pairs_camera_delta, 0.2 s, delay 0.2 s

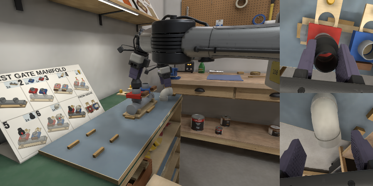R 157 -59 944, 21 94 28, -14 -25 96, 72. L -23 -87 747, -27 87 40, 43 -26 86, 33. Base. Camera 1205, -4 -96 -27

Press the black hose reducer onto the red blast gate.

R: position x=+0 y=+0 z=+0 | L: position x=-1 y=+2 z=+0 grip=-33 | base forward=+0 left=+0 turn_left=+0.0
